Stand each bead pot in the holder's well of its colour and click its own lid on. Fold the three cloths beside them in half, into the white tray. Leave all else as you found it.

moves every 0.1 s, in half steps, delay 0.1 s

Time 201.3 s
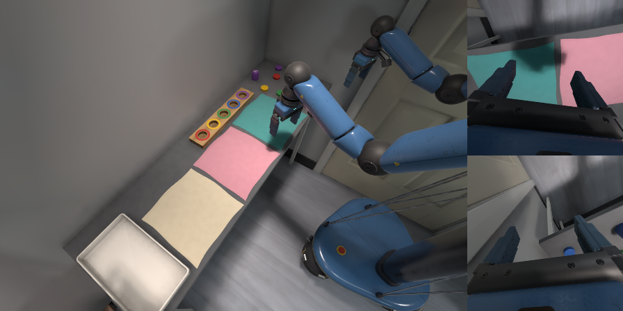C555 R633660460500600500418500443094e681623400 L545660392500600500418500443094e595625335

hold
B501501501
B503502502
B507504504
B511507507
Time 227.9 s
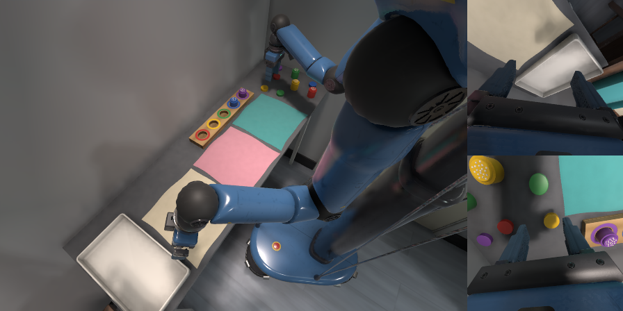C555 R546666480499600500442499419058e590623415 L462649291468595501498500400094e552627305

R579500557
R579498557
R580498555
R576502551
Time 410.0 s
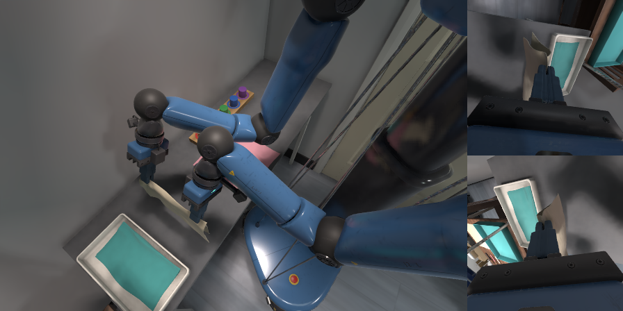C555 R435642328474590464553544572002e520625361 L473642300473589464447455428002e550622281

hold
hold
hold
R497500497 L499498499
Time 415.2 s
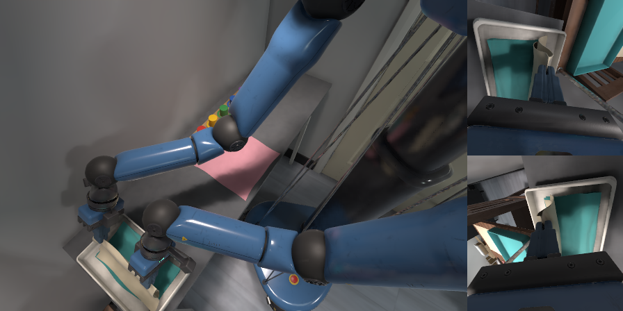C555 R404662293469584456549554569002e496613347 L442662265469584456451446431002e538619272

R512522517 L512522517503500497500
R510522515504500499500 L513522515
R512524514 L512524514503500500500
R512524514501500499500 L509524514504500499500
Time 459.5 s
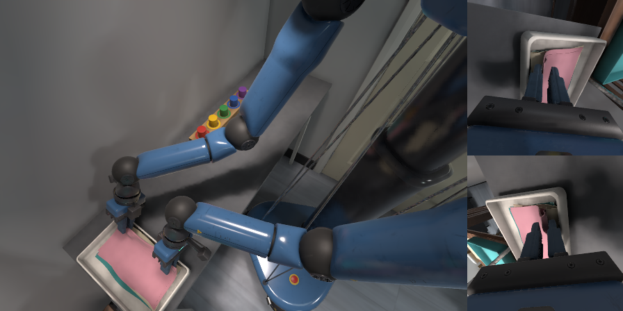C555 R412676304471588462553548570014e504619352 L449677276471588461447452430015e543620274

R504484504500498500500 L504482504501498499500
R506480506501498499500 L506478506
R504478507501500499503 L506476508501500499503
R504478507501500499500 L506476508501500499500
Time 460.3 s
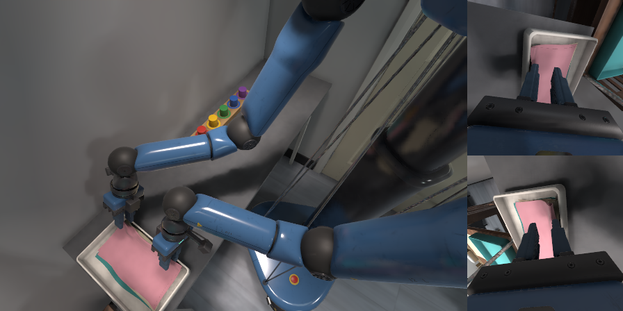C555 R413668306473589463552546572024e505619353 L451668278473589463448454428024e543620274

R501482504503500497500 L504480504503500500500
R503490503 L503488503503500500500
R501492501 L501492501501498499500
hold
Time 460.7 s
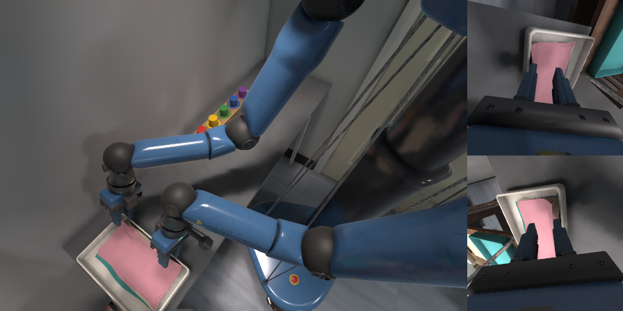C555 R414664307474590465553544573028e504619353 L452664279474590464448456427029e543620275

hold
hold
hold
R501496501500498500504 L501496501500500500504
R503490503500500500510 L501490504500500500510
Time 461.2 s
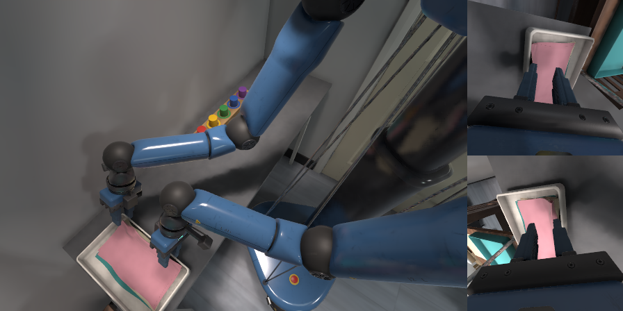C555 R414664307475590465553544573028e504619353 L452664279475590464448456427029e543620275

R506482506 L504482507
R509478511500500500521 L507476510500502500521
R512468517 L513468512
R517462519500502500516 L514462517500502500519
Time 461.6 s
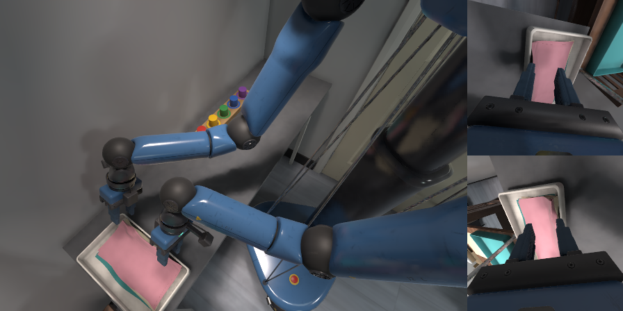C555 R415660308474590464552544573044e505619353 L453660281475590465448456427042e543620275

R520462522500504500500 L516462518500504500500
R522464526500504500512 L517464519500504500511
R523466528500504500500 L519466521500504500500
R525468529501506499511 L520468522500506500512
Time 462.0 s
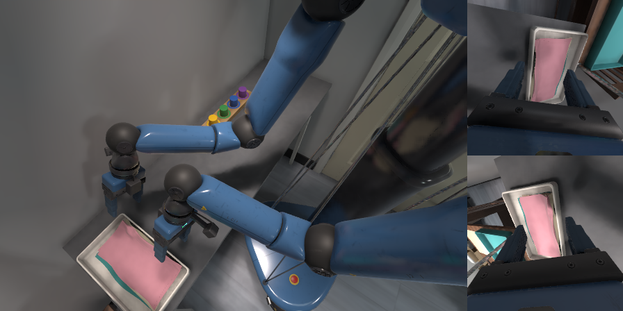C555 R419652313473590465554544572073e509621355 L457652285474590465446456428073e544621276

R527470532501508499500 L522470524500506500500
R532472533500508500510 L524472524500506500509
R535474533500508500500 L524474524499508499500
R532478533500508500500 L524476524499510499500
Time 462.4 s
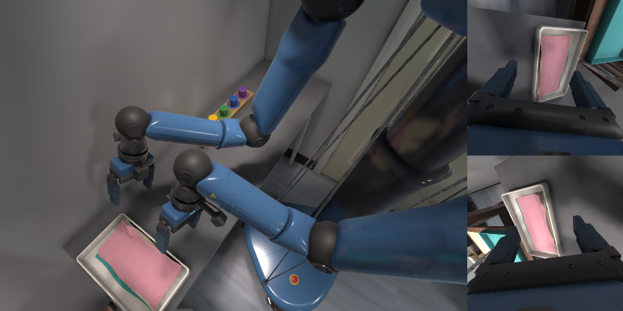C555 R425645320472590467558544569094e514623358 L462645290472590467443456431094e546621278

R527482529500508500500 L522482521500508500500
R524488524499506499500 L516488515500506500500
R517492517499504499500 L510492510500504500500
R510496510 L506496506
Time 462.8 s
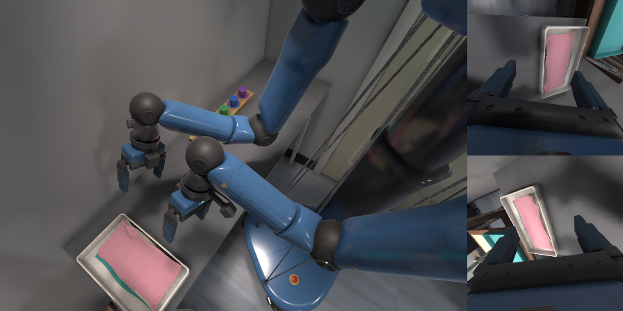C555 R432641327470590468562544565094e519625360 L466641294470590468438456435094e548622279

L503498503
hold
hold
R500500500
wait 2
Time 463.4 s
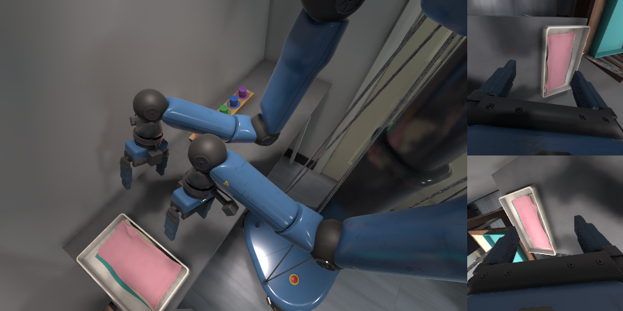C555 R433641328470590468562544565094e520625361 L467641295470590468438456435094e548622279

hold
hold
L500500500500502500500
hold
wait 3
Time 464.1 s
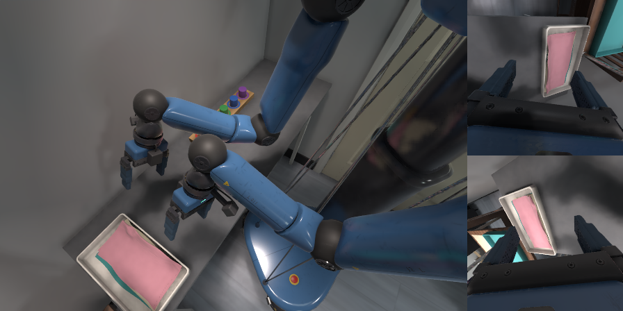C555 R433641328470590468562544565094e520625361 L467641295469590469437456436094e548622279

hold
hold
hold
hold
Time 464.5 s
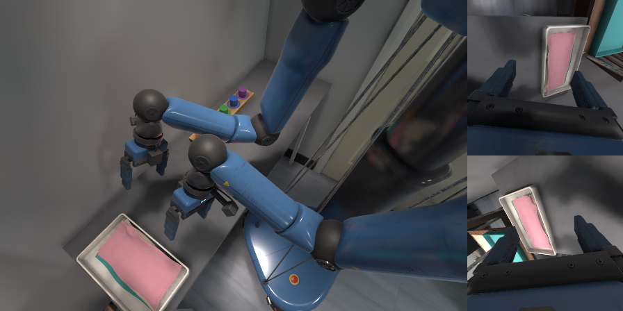C555 R433641328470590468562544565094e520625361 L467641295469590469437456436094e549622279

done
